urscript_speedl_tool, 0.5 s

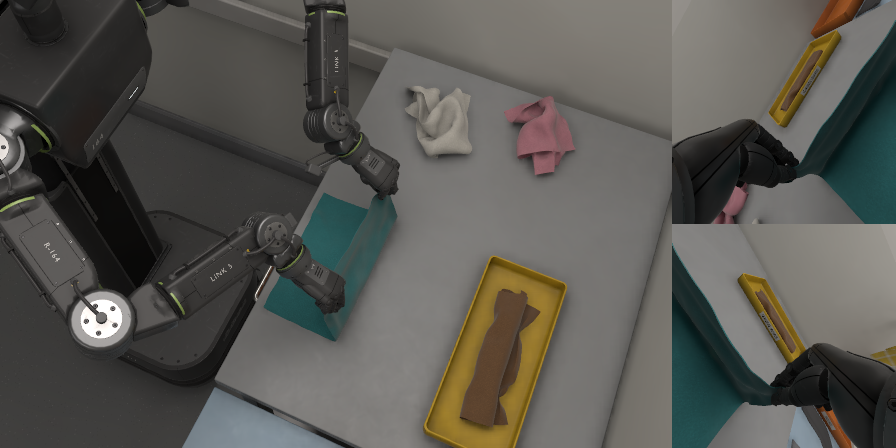R -23 1201 471, 2 96 -27, 95 -10 -28, 0, tips 11 32 106, 21 41 105, 8 43 107, -9 36 47, -18 35 43. L 84 1202 707, 20 97 11, -80 10 59, 0, tips 12 -33 105, 21 -39 105, 4 -39 105, -9 -36 47, -18 -35 43. Base. Camera 2172, -1 88 47, 100 1 0

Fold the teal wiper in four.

speedl(in_tool([0.014, -0.062, 0.029, -0.21, 0.00, 0.05]), a=5) # right
rq_move(255) # right
set_thumb([0.000, 0.000, 0.000]) # right
set_index([0.000, 0.000, 0.000]) # right
set_middle([0.000, 0.000, 0.000]) # right
set_ring([0.000, 0.000, 0.000]) # right
set_little([0.000, 0.000, 0.000]) # right
speedl(in_tool([0.017, 0.062, 0.029, 0.20, 0.00, -0.04]), a=5) # left
rq_move(254) # left
set_thumb([0.000, 0.000, 0.000]) # left
set_index([0.000, 0.000, 0.000]) # left
set_middle([0.000, 0.000, 0.000]) # left
set_ring([0.000, 0.000, 0.000]) # left
set_little([0.000, 0.000, 0.000]) # left
set_base([0.000, 0.000, 0.000])
